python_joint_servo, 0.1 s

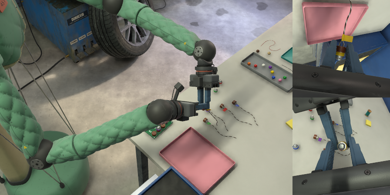R joints 11 17 8 107 -134 61 -62, 833 -365 185, 81 38 -44, 57 -65 50, 30. L joints 62 -3 -69 58 -95 62 80, 853 -358 172, -9 -66 -75, 55 -66 51, 19. Torso joints 873. Camera 541 -1119 1141, 8 65 -75, 99 -14 -2
right.servo_j([0.184, 0.304, 0.135, 1.866, -2.344, 1.058, -1.079])
right.gripper.move(0.030)
left.servo_j([1.091, -0.056, -1.210, 1.015, -1.650, 1.089, 1.392])
left.gripper.move(0.019)
torso.move(0.873)

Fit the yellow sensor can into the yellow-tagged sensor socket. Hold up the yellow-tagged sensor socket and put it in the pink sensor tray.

right.servo_j([0.184, 0.304, 0.136, 1.866, -2.341, 1.058, -1.080])
left.gripper.move(0.010)
